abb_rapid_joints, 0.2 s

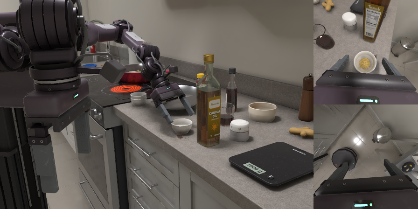R joints 6 131 -14 107 -70 37 106, 364 -495 207, 0 0 -100, 0 -100 0, 110. L joints 88 74 -107 130 -31 -21 94, 473 147 61, 55 -42 -73, -61 -80 0, 102. Torso joints 757. Base. Camera 578 -894 426, -17 94 -29, 99 17 -4
T_ROB_R: MoveAbsJ [5.8,131.2,-14.0,106.8,-70.2,37.1,106.2], vmax, fine, tool0;
T_ROB_R: g_MoveTo 110.0;
T_ROB_L: MoveAbsJ [87.8,73.7,-106.6,130.1,-31.1,-21.1,94.1], vmax, fine, tool0;
T_ROB_L: g_MoveTo 101.7;
Set_torso [756.7];
Set_base [0.0,0.0,0.0];

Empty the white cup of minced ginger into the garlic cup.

T_ROB_R: MoveAbsJ [5.9,131.2,-14.1,106.9,-70.2,37.1,106.2], vmax, fine, tool0;
T_ROB_L: MoveAbsJ [85.5,72.8,-107.5,128.6,-28.1,-21.9,91.8], vmax, fine, tool0;
T_ROB_L: g_MoveTo 61.7;
